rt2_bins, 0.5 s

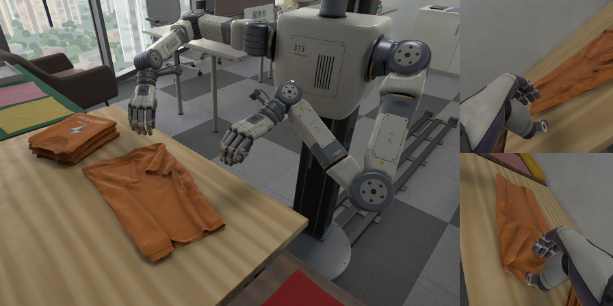R 417 -404 889, 12 9 -99, 81 57 15, 40, tips 14 19 124, 21 74 125, 4 74 125, -13 75 122, -28 77 110. L 414 -71 907, 41 -11 -91, -88 23 -42, 44, tips 14 -17 124, 21 -76 125, 4 -76 125, -13 -77 122, -28 -78 109. Base. Camera 978 353 1387, -66 -51 -55, -61 79 0

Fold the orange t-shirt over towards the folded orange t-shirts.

0 154 137 138 124 134 65 140 128 128 128 128 130 128 128 130 128 128 130 128 128 128 128 128 128 128 128 128 128 138 128 128 128 128 128 128 128 128 128 128 128 128 128 128 128 128 128 128
